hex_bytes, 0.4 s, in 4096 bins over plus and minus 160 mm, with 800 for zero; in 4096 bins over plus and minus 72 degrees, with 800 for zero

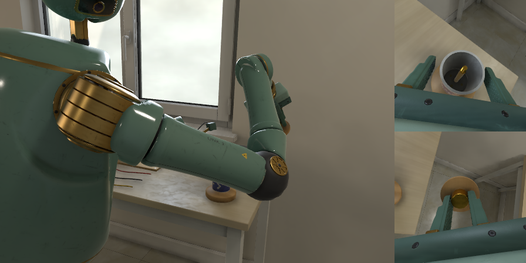R 236 219 870, 46 76 46, 84 -54 4, 27. L 97 396 931, 74 67 8, 10 0 -100, 80. Base. Camera 477, 1 27 96, 100 -3 0

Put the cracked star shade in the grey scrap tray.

80D7FF803800800800FEB7F9807804800800800894800800800
